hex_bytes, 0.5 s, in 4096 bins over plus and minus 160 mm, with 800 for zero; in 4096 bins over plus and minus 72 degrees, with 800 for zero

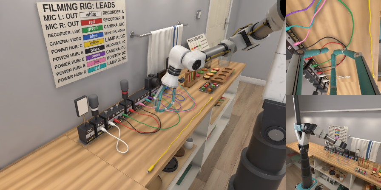R 79 513 826, -29 96 -1, 7 1 -100, 13, tips 0 -24 199, 6 3 199, -6 3 199. Base. Camera 600, 0 46 89, 100 0 0

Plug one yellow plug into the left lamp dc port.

67AEA889077D8D0596EE5800800800800800800800800800800800800
